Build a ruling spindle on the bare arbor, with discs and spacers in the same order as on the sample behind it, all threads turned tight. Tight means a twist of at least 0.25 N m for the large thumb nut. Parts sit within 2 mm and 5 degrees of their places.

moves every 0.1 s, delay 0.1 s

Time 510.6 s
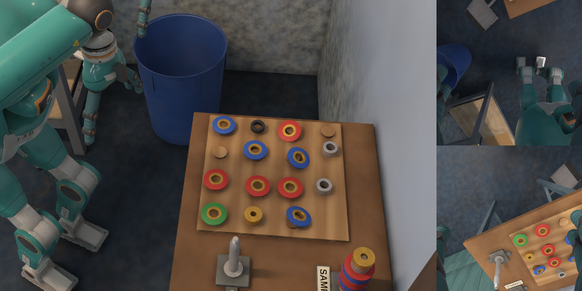C553 R451701420499600500547500588126t500425646i512574647m488574647e396658373 L469700494501600500453501412126t500575645i512426647m488426647e465669563

hold
B504498500
B514493500
B527487500
B539481500
B548476500
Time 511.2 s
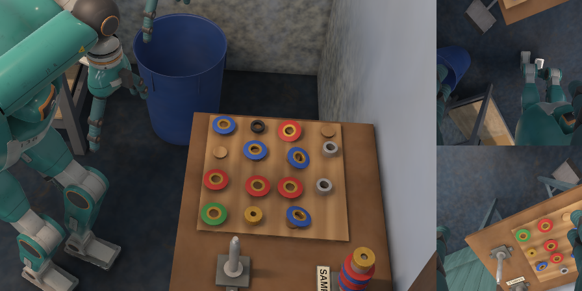C553 R457701411500600500547501588126t500425646i512574647m488574647e402658364 L476700486501600500453500412126t500575645i512426647m488426647e471669554

B552474500
B552474501
B547477501
B539481500
B528486500
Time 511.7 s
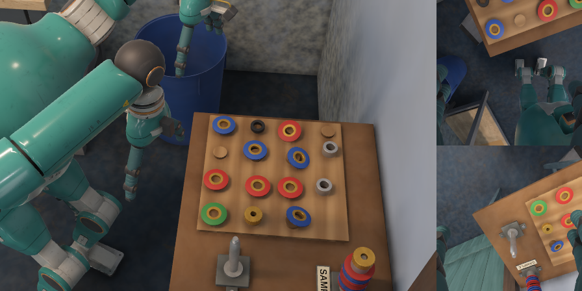C553 R475701386499600500547500588126t500425646i512574647m488574647e420658340 L494700461501600501453501412126t500575645i512426647m488426647e488669530

B515492500
hold
hold
hold
hold
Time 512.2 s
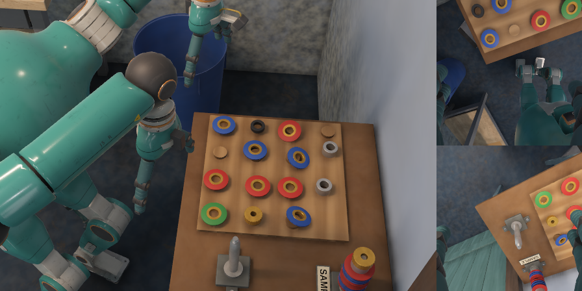C553 R477701384500600500547500588126t500425646i512574647m488574647e422658336 L495700459501600500453501412126t500575645i512426647m488426647e491669527

hold
hold
hold
R491500491 L500500500500489500500t500496500i500504500m500504500
R482500481 L500500500500477500500t500488500i500512500m500512500e504504498
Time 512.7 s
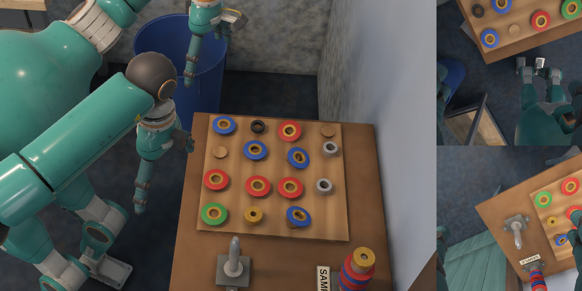C553 R476701383499600500547501588126t500425646i512574647m488574647e421659335 L496700458501600500459501409126t500574646i512427647m488427647e491669527

R475500474 L499500499500469500500t500488500i500512500m500512500
R472500472 L500500500501464500500t500490500i500511500m500511500
R472500471 L500500500501462500500t500493500i500511500m500511500
R472500471e468506480 L500500500500462500500t500495500i500511500m500511500
R472500471e466506482 L500500500500463500500t500495500i500511500m500511500e502503499
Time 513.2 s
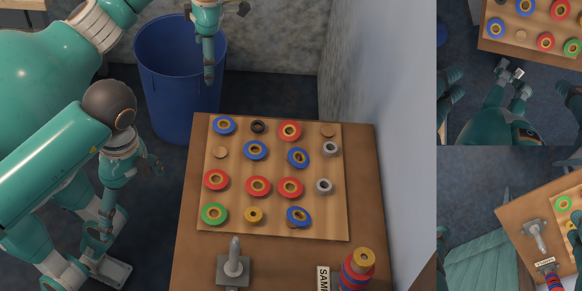C553 R462701367500600500547500588126t500425646i512574647m488574647e405662322 L495700458501600501523501403095t500559646i512446647m488446647e491669526

R472500472 L501501500500466501500t500494500i500511500m500511500
R476500475 L508507496499474501500t500492500i500511500m500511500
R481500480 L515513493497480500500t500492500i500511500m500511500
R490500489 L518517492496482500500t500491500i500512500m500512500
R497500497 L518517492495483500500t500491500i500505500m500505500
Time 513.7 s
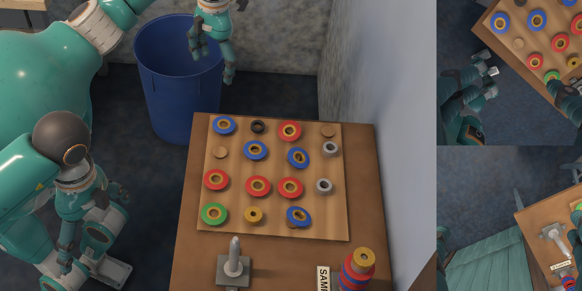C553 R450701356500600500547500588126t500425646i512574647m488574647e392666316 L500705455500600497565498424069t500548646i512462647m488462647e493672526

L518517491495483500500t500491500i500505500m500505500
L518517491495483500500t500491500i500503500m500503500
L518517491496483500500t500500499i500502499m500502499
L519517492496483500500t500494499i500507499m500507499
L518517491495483500500t500496500i500501500m500501500
